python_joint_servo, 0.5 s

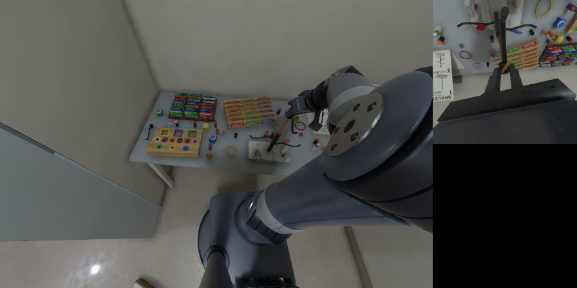R joints 33 4 103 22 53 129, 421 -154 322, 45 6 -89, -15 99 -1, 22. Torso joints 510. Base. Camera 10 152 742, 54 -1 -84, -1 -100 0
arm.servo_j([0.573, 0.077, 1.800, 0.380, 0.928, 2.243])
arm.gripper.move(0.022)
torso.move(0.510)
base.move(0.000, 0.000, 0.000)

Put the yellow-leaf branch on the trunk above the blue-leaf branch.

arm.servo_j([0.572, 0.152, 1.903, 0.443, 0.765, 2.149])
arm.gripper.move(0.016)
